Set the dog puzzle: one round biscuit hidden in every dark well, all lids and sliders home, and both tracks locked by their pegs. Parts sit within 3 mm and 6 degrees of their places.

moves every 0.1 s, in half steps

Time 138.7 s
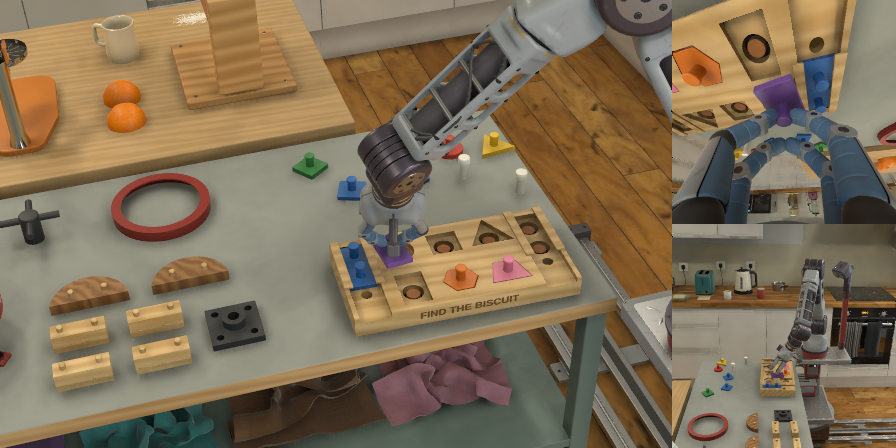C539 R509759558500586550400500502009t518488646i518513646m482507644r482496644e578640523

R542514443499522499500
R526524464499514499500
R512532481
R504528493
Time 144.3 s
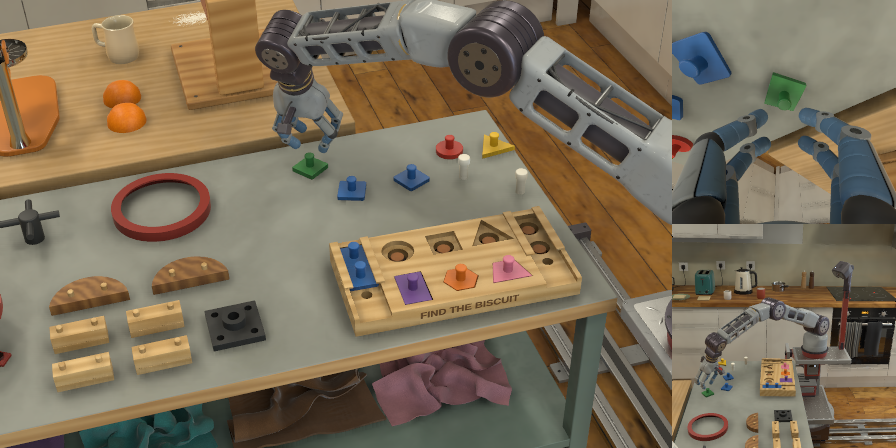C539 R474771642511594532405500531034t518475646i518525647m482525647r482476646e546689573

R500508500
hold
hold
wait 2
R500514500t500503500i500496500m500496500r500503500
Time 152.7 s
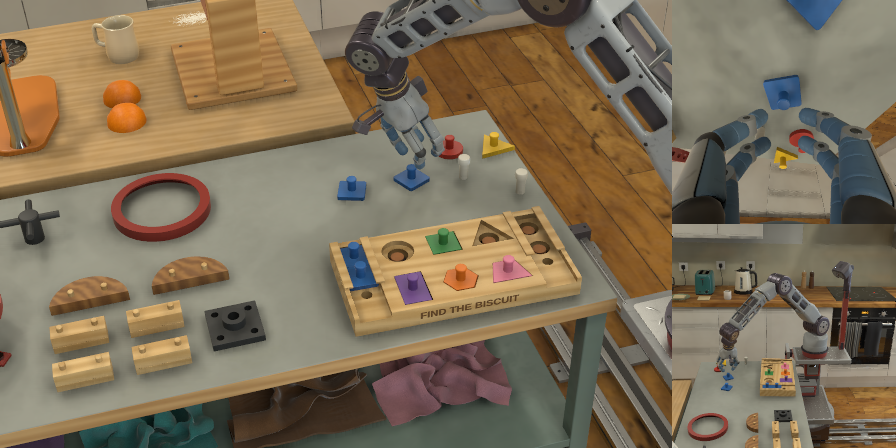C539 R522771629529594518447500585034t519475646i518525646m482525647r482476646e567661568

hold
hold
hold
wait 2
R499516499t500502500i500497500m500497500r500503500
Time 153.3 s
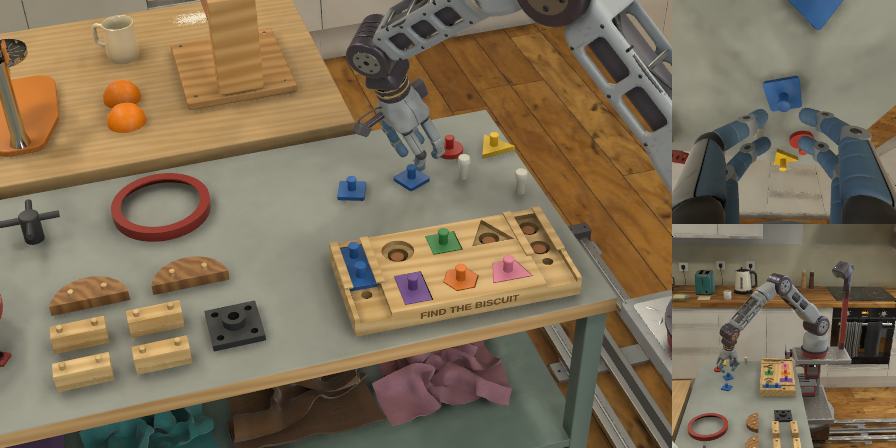C539 R522772629529594518447500585034t519475646i518525646m482525647r482476646e566661568

R501528499t500504500i500495500m500495500r500504500
R501532499m500495500
R501522499t500504500i500495500m500495500r500504500
R500514500t500504500i500495500m500495500r500504500
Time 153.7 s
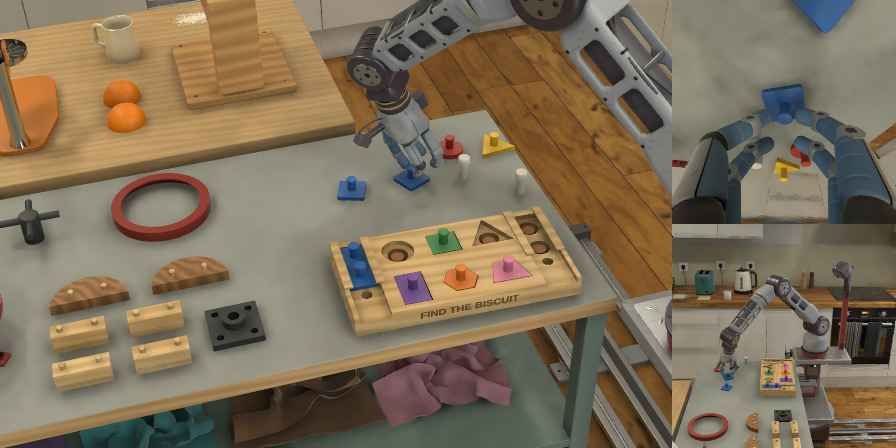C539 R522778629529594518447500585023t519480646i518519646m482519647r482480646e565663570

R500506500t500504500i500495500m500495500r500504500
Rt500504500i500495500m500495500r500504500
Rt500504500i500495500m500495500r500504500
Rt500504500i500495500m500495500r500504500
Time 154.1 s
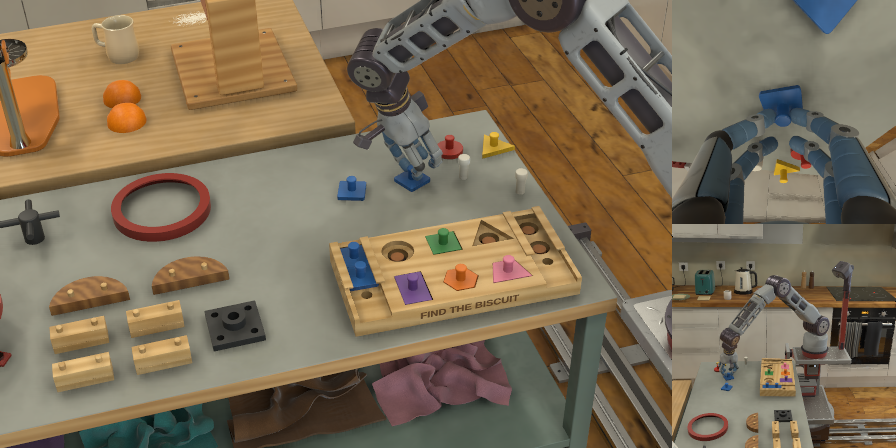C539 R522778629529594518447500585013t519485646i518514647m482513647r482485646e565664570

Rt500501500i500499500m500496500r500504500
R500498500t500499500r500504500
R500492500t500502500i500496499m500497499r500502500
R503484497t500507498i500489496m500491496r500507497
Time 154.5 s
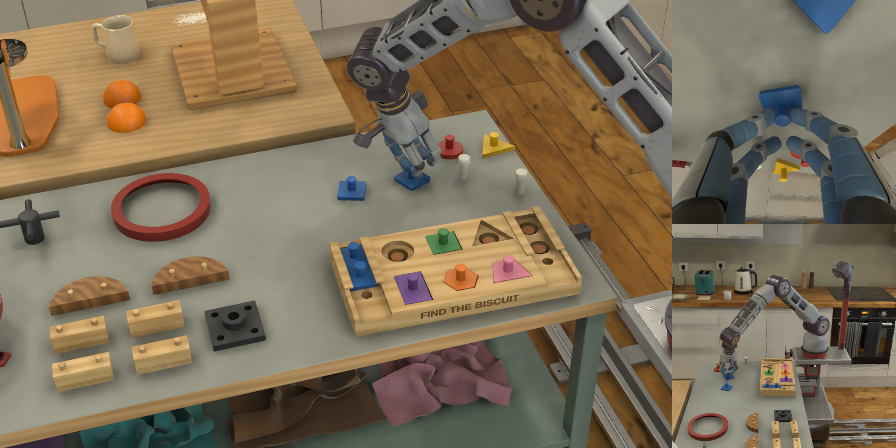C539 R522777629529594518447500585013t519485647i518513647m482509646r482489646e565663570

R508464488500502500500t500512495i500482492m500485492r500513493
R518446475500506500500t500513494i500481491m500485492r500514493
R532442454500510500500t500513494m500488494r500512494
R547454435499514499500i500481492
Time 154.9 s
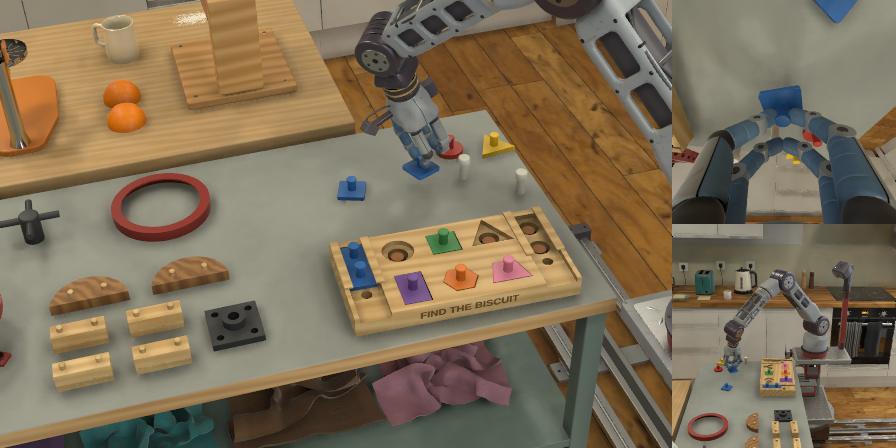C539 R527767622530594517451500587009t519487646i518512646m482504643r482493644e570656565

R557474422500516500500
R561490414500516500500
R565498410499516499500
R563498411499518499500
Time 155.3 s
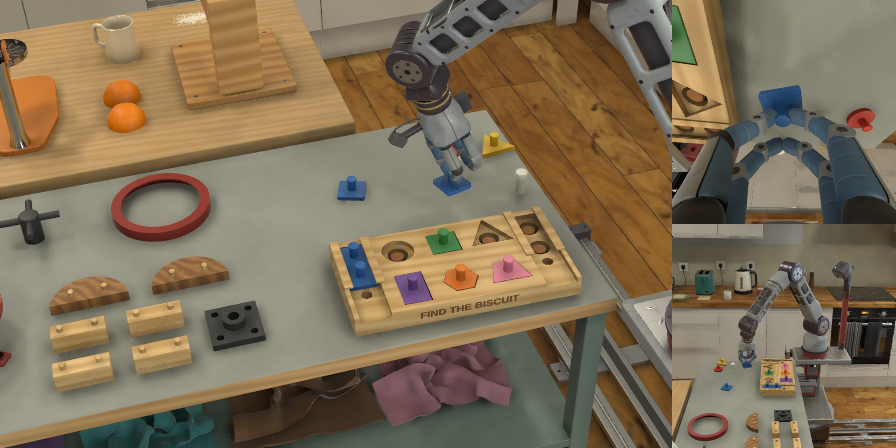C539 R538765607531594514460500591009t519486646i518512646m482504644r482493644e579646555

R563498411499518499500
R562500410500518500500
R565500410499518501500
R563500411497518500500
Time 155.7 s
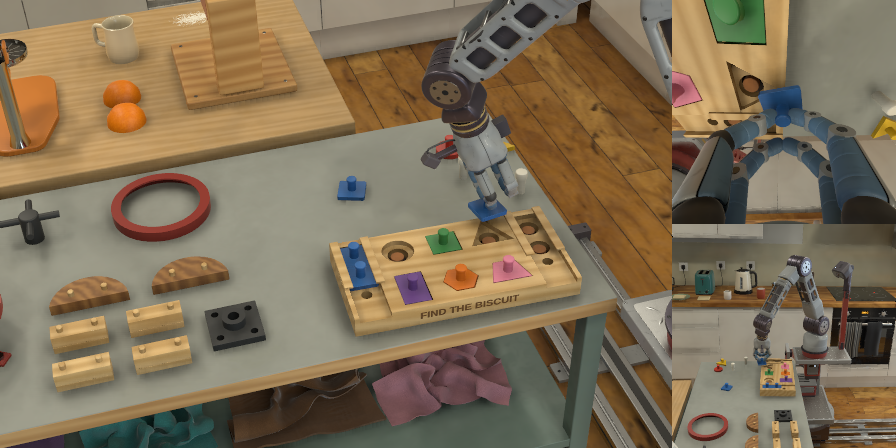C539 R553765586532594510473499596009t519487646i518512647m482504644r482493644e588639546

R563500411499518499500
R562500410499518499500
R563500411499518499500
R559500416499518499500
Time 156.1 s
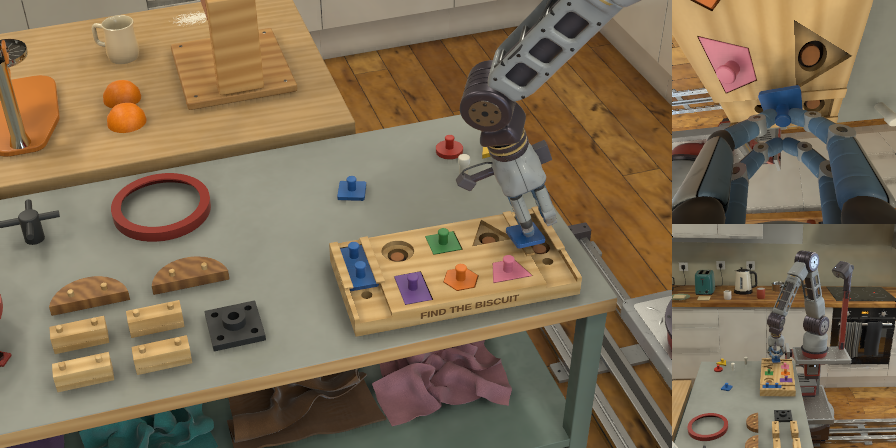C539 R566765568534594505485500599009t519487646i518512647m482504644r482493644e598634537

R551502427499514499500
R539502443499510501500
R524506465499508501500
R514508483
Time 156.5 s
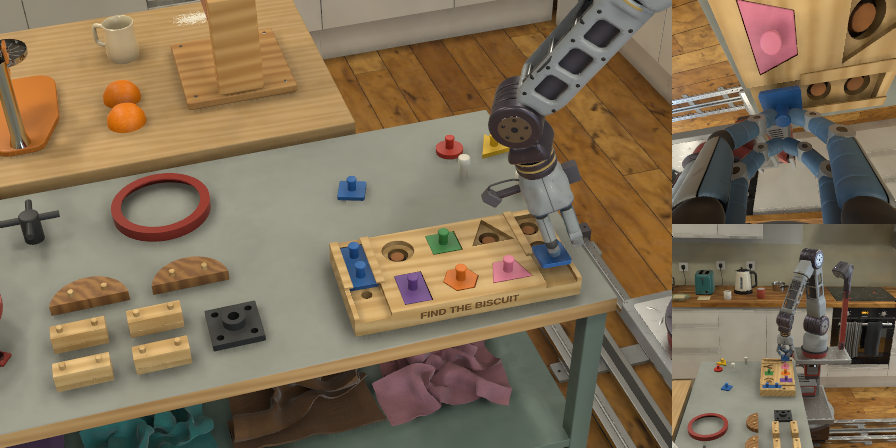C539 R573765558533594503492500600009t519487646i518512647m482504644r482493644e605631531

R504508493499502499500
R501504499
hold
hold
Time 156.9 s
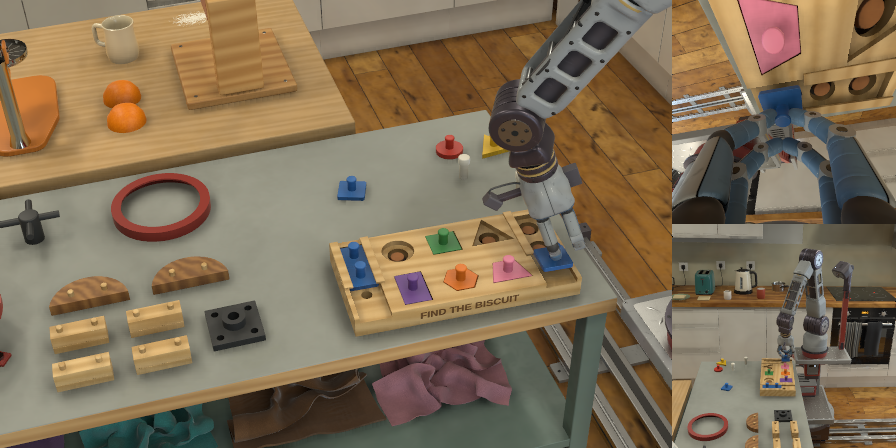C539 R573766557534594502492500600009t519487646i518512647m482504644r482493644e604631531

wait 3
R500502500
R500504503501498499500
R500506503
R499508501
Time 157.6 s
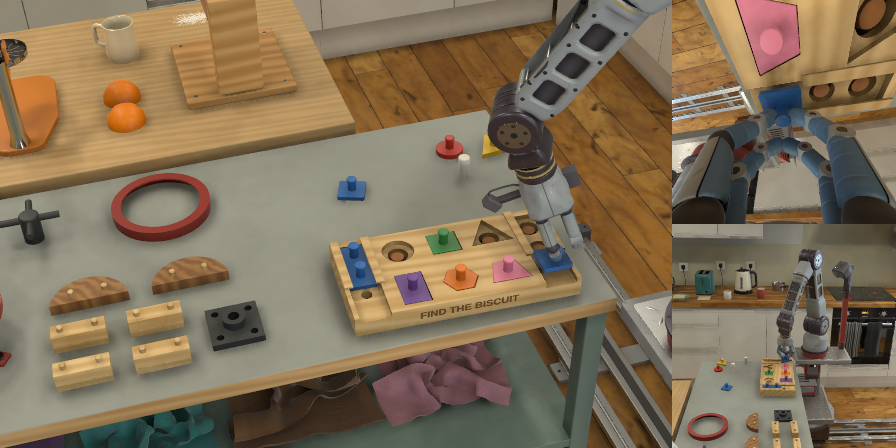C539 R573767558535594503492500600009t519487646i518512647m482504644r482493644e603632532

R500508500
R500508500
R500508500
R500510500
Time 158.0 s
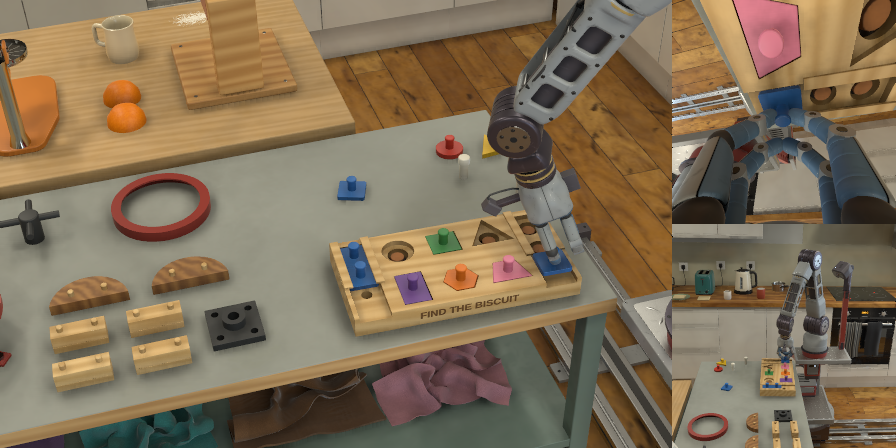C539 R573769558535594503491500600009t519487646i518512647m482504644r482493644e601632533

R500510500
R500510500
hold
R500504503
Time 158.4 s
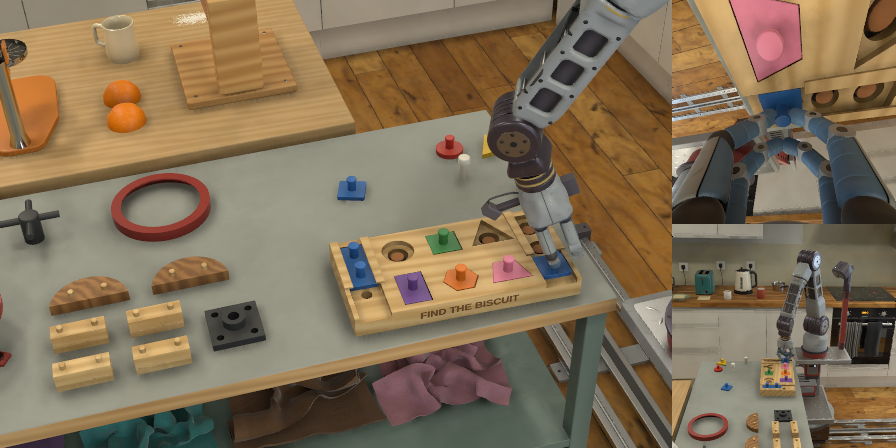C539 R573770558535594503491500600009t519487646i518512647m482504644r482493644e599633533

R500500506501500501500
R497500509
R499500507
hold
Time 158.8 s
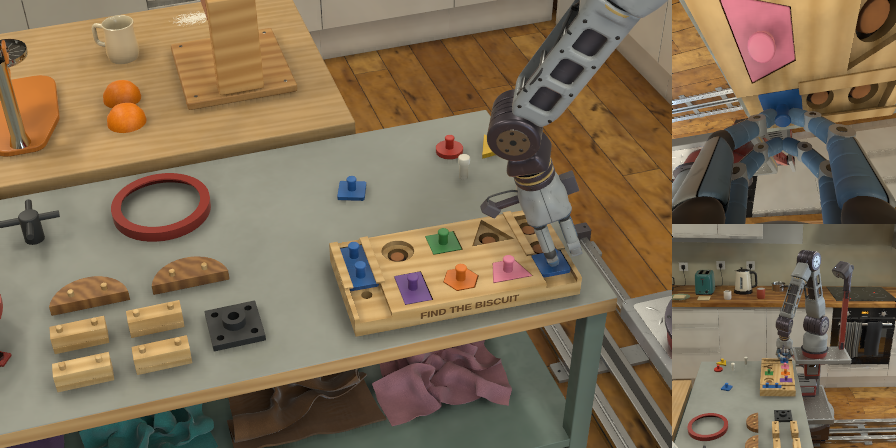C539 R573771559534594504492499600009t519486646i518512647m482504644r482493644e599633534

hold
hold
R499500504
R497500509
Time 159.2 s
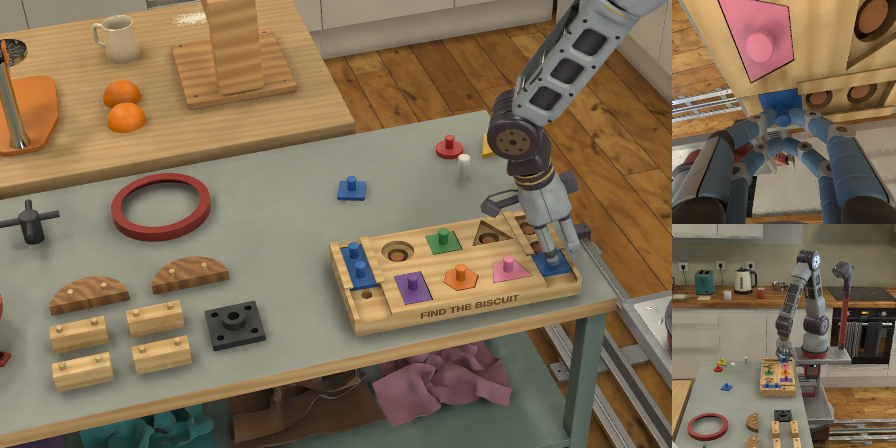C539 R573771560534594504491499600009t519486646i518512647m482504644r482493644e599633534

R495500523
R493500534
R489500550
R486500558
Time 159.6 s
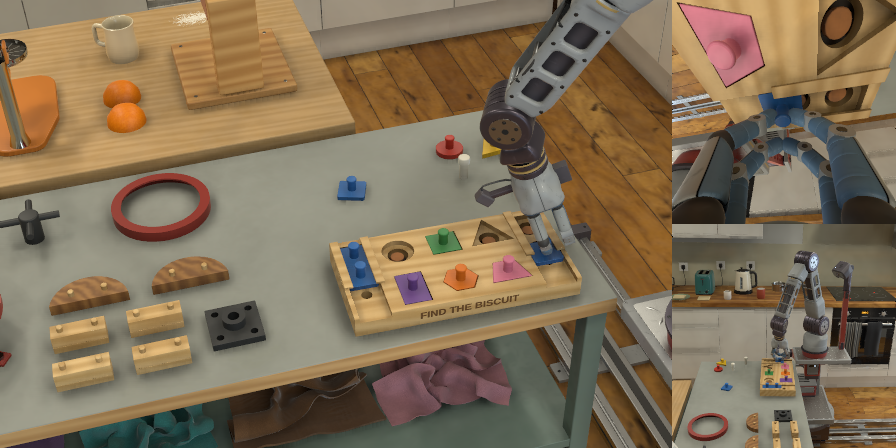C539 R571771568534594504492499600009t519486646i518512647m482504644r482493644e598634537

R485500566
R487500564
R488500557
R490500546501500499500
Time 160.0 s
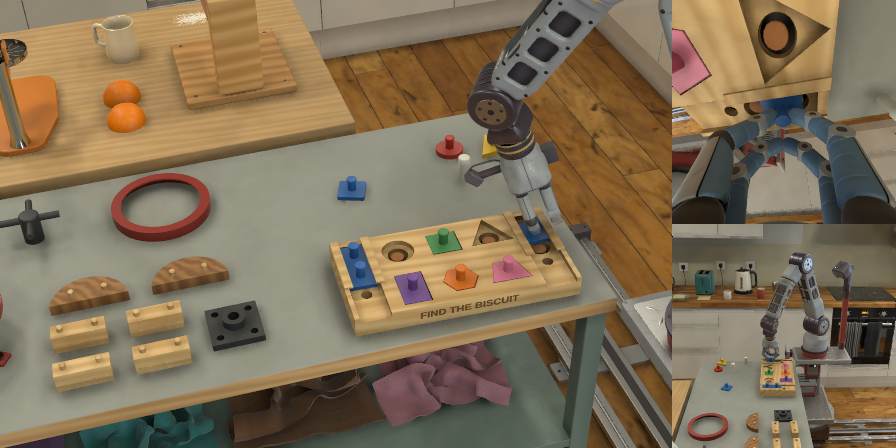C539 R568771580534594503492499600009t519486646i518512647m482504644r482493644e594636544

R493500529
R498500514
R499500504
hold
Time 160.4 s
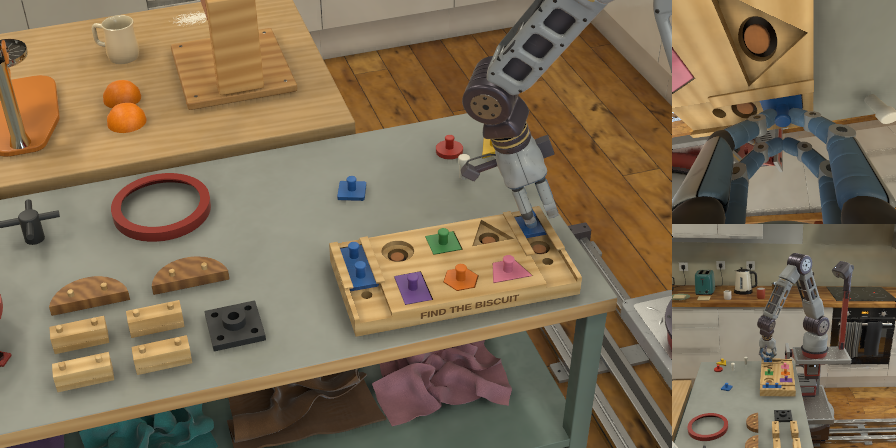C539 R568771583535594504492499600009t519486646i518512647m482504644r482493644e593637546

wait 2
Rt500506498i500490497m500494498r500506498
R500502500t500499500i500499500m500499500r500501500
Ri500501500m500501500r500499500
hold
R500500500t500500499i500501499m500501499r500499499
R500498500t500499500
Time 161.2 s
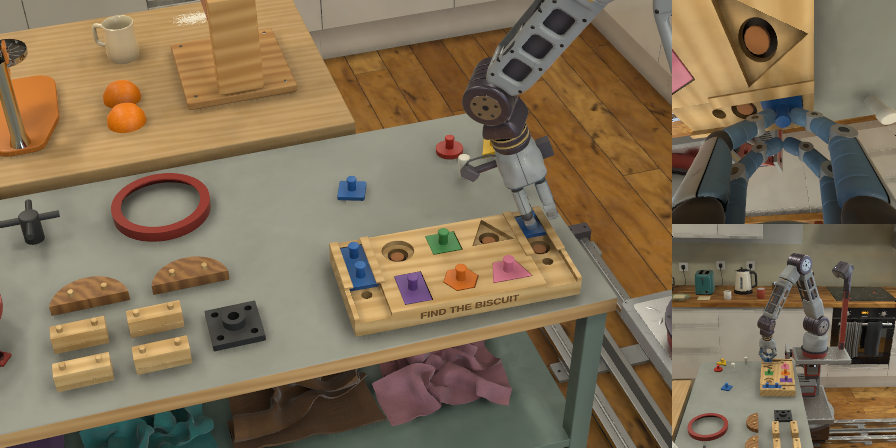C539 R568771583535594504492499600014t519484646i518514647m482506644r482491644e593637546

R500490500t500495500i500505500m500505500r500495500
R500480500t500491501i500510500m500514502r500489502
R500468500t500490500i500510500m500516502r500487502
R500462503t500494500m500513502r500490502
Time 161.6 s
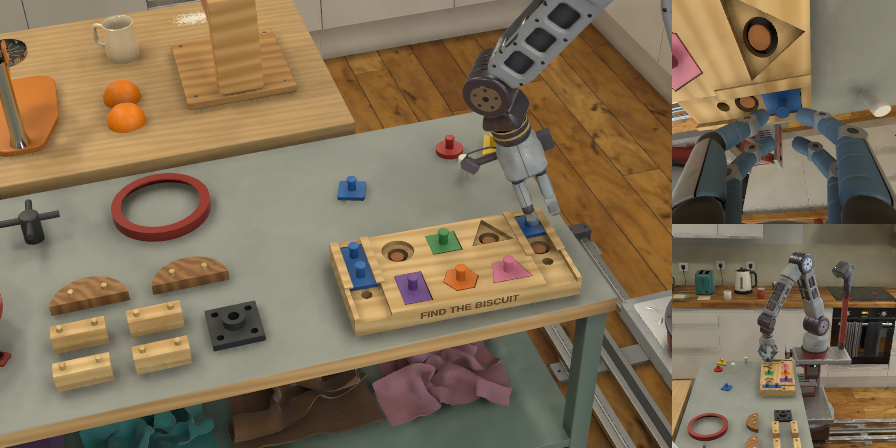C539 R568766583535594504492499600032t519475646i518523647m482519645r482480646e595636544

R499470516500502500500t500499500m500508501r500494501
R497486533500506500500m500504501
R495498558500510500500r500498500
R493500581500514500500
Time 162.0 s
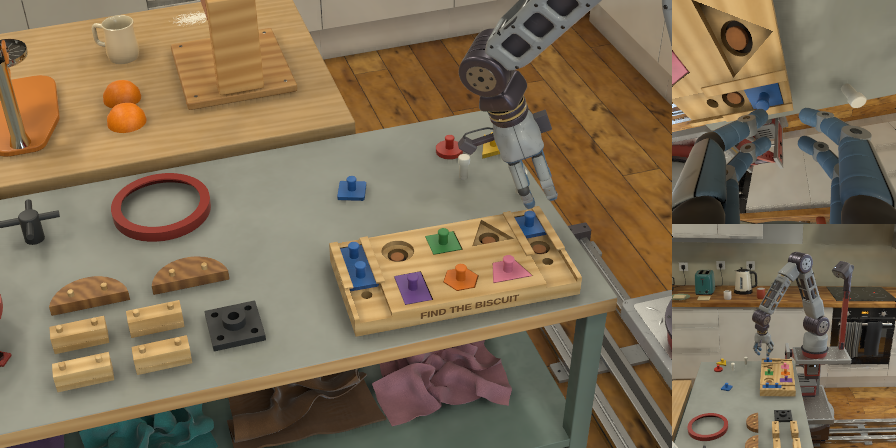C539 R567763591535594502497499600034t519475647i518525647m482524646r482476646e596636546

R491500598500516500500
R491500606500518500500
R491500609500520500500
R491500609500518500500
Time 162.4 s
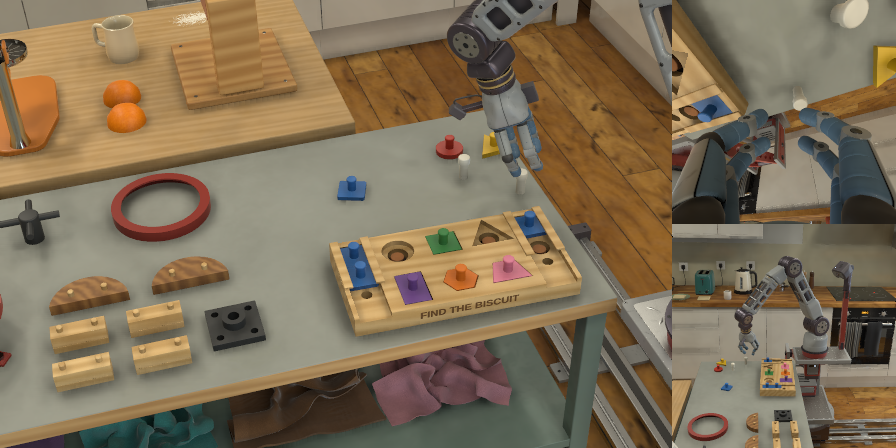C539 R565763613534594497510500599034t519475647i518525647m482524647r482475646e592642559

R490500608500518500500
R490500608500518500500
R490500608501518501500
R491502604501518501500
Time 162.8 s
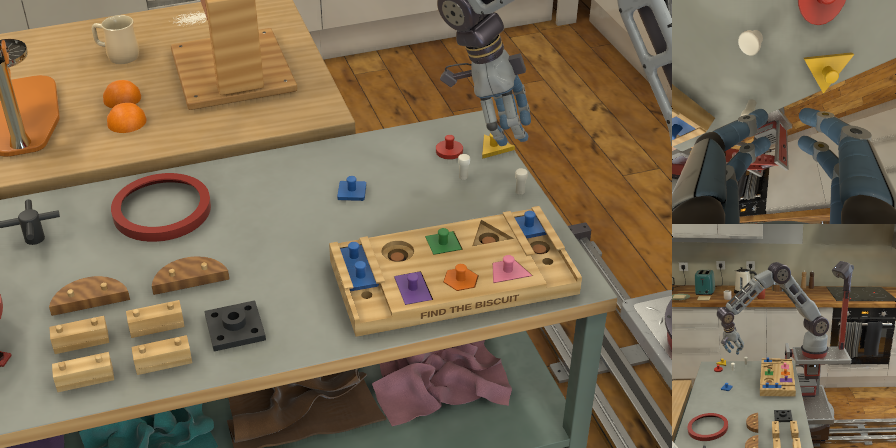C539 R562763634533594492523500597034t519475647i518525647m482524647r482475646e588651573

R492508591500516500500
R493516572500512500500
R495528547
R497536524503504500500
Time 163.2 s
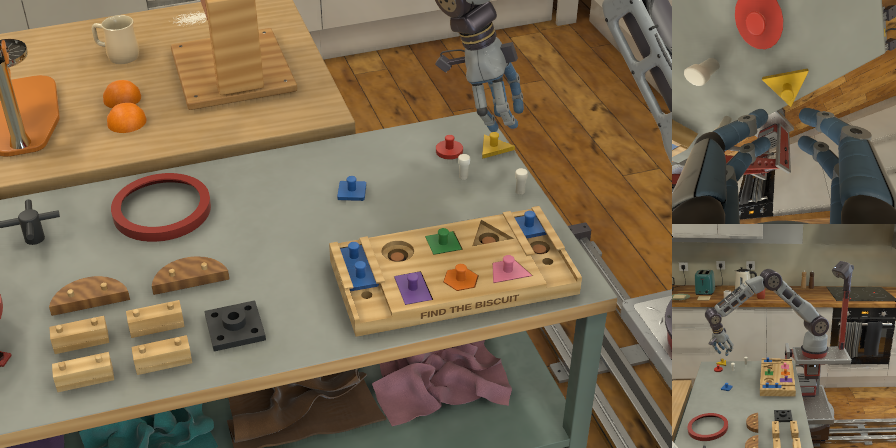C539 R561767647532594489530501595034t519475647i518525647m482524647r482475646e586660585

R499534510
R500522503
hold
hold
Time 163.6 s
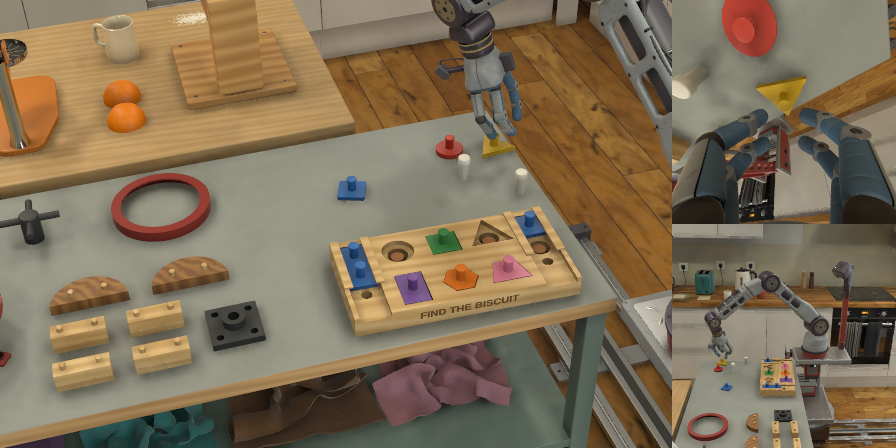C539 R561771648533594490531500595034t519475647i518525647m482524647r482475646e585663587

hold
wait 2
R500518500t500503500i500497500m500497500r500503500
R500532500t500505500i500495500m500495500r500504500
R500536500t500505500r500504500
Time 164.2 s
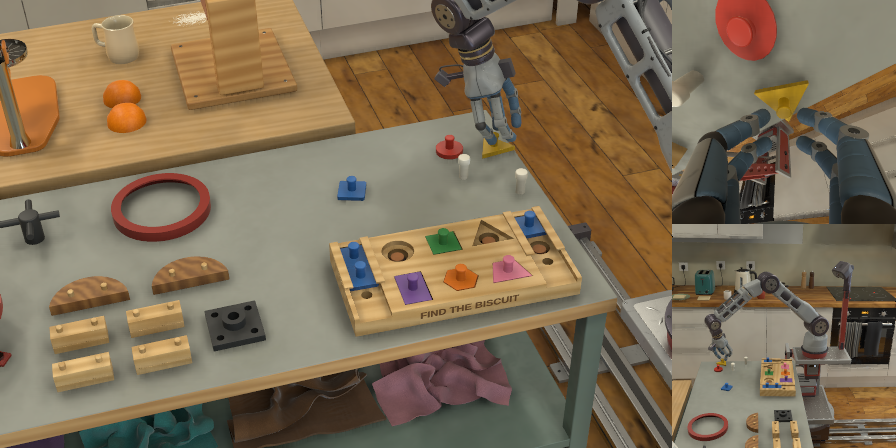C539 R561775648533594490531500595029t519478647i518523647m482522647r482477646e584664588

R500526500t500505500i500495500m500495500r500504500
R500516500t500505500i500495500m500495500r500504500
Rt500505500i500495500m500495500r500504500
Rt500505500i500495500m500495500r500504500
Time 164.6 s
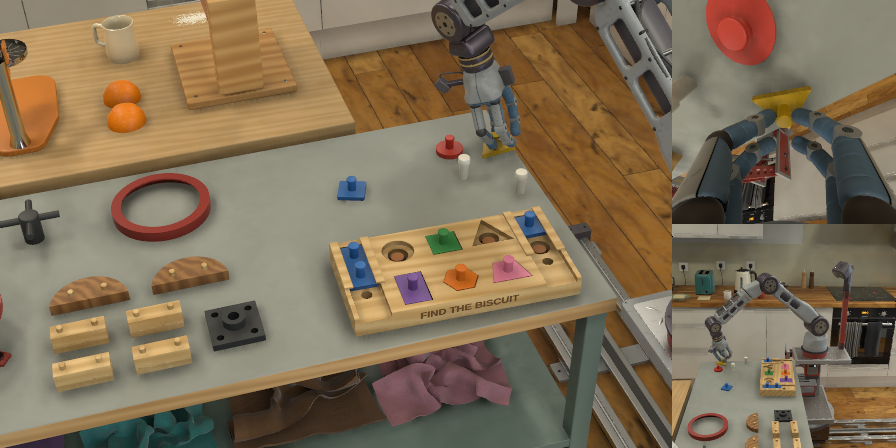C539 R561778648533594490531500595015t519485647i518516647m482516647r482482646e583665589

Rt500505500i500495500m500495500r500504500
Rt500505500i500495500m500495500r500504500
Rt500499500i500500499m500496500r500504500
Ri500500499r500504500
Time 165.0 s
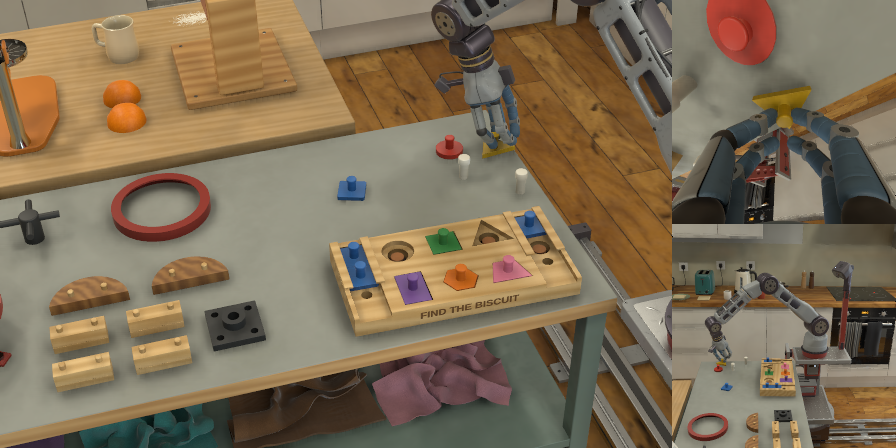C539 R561778648533594490531500595013t519486647i518515647m482510647r482487646e583665589

R500494500t500503499i500497499r500500501
R500484497t500508497i500490497m500493497r500506497
R500464486t500513495i500483494m500487494r500512494
R495446470500502500500t500514494i500479491m500484492r500516492
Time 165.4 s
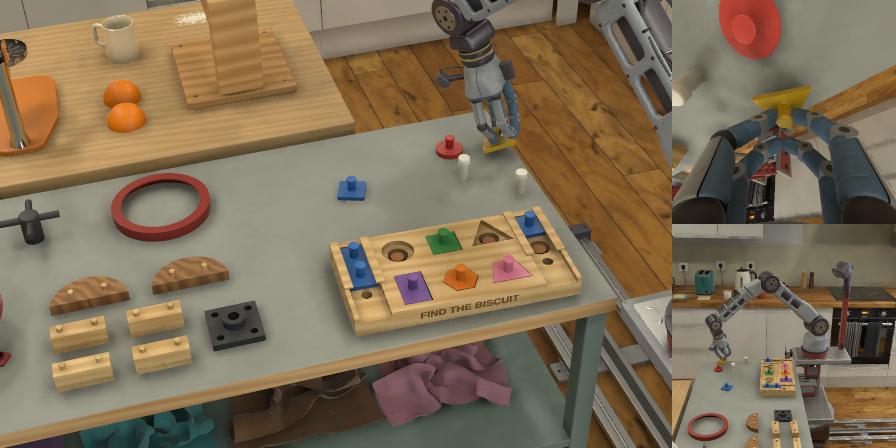C539 R561773646533594490531500595010t519488647i518514647m482504644r482492644e584663587

R492440446500504500500r500512494
R487448425r500511495
R487466406497506500500
R484484397497506500500
